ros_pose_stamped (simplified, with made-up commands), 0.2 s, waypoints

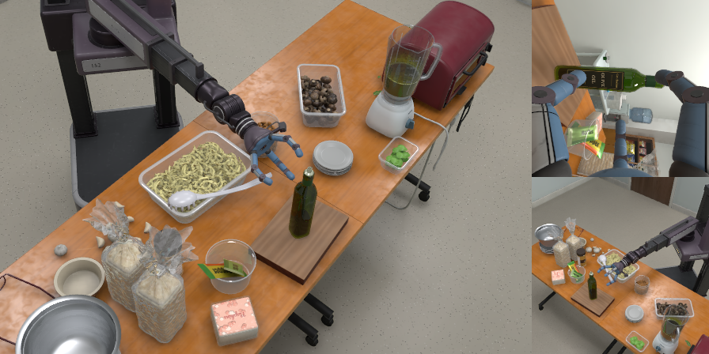R 807 406 958, 88 46 -15, 35 -38 86, 104, tips 0 -60 147, 52 30 147, -52 30 146. Camera 1854 31 2198, -63 19 -75, 22 97 6
pose: {position: {x: 0.8073, y: 0.4060, z: 0.9579}, orientation: {x: 0.547, y: 0.525, z: 0.627, w: 0.181}}
gripper: {position: 0.1043}
thumb: {thumb_x: 0.0000, thumb_y: -0.0599, thumb_z: 0.1466}
index: {index_x: 0.0524, index_y: 0.0300, index_z: 0.1468}
middle: {middle_x: -0.0520, middle_y: 0.0305, middle_z: 0.1465}

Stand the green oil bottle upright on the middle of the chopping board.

pose: {position: {x: 0.7973, y: 0.4010, z: 0.9594}, orientation: {x: 0.547, y: 0.525, z: 0.626, w: 0.181}}
gripper: {position: 0.1041}
thumb: {thumb_x: 0.0000, thumb_y: -0.0607, thumb_z: 0.1468}
index: {index_x: 0.0526, index_y: 0.0302, index_z: 0.1467}
middle: {middle_x: -0.0517, middle_y: 0.0304, middle_z: 0.1464}
